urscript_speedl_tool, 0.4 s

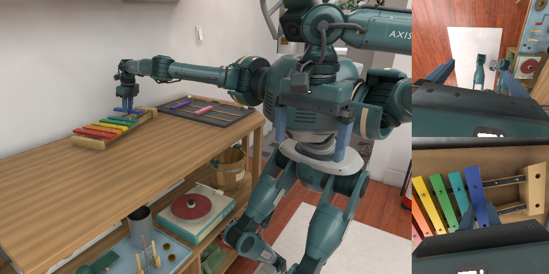R -394 390 1247, -18 98 9, 43 0 90, 27. L 183 226 460, 0 100 0, -65 0 76, 110. Base. Camera 476, -2 41 91, 100 4 0

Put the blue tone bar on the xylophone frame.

speedl(in_tool([-0.009, 0.000, 0.045, 0.02, 0.03, 0.00]), a=5) # right
rq_move(254) # right
speedl(in_tool([0.000, 0.000, 0.000, 0.00, 0.00, 0.00]), a=5) # left
rq_move(0) # left
set_base([0.000, 0.000, 0.000])
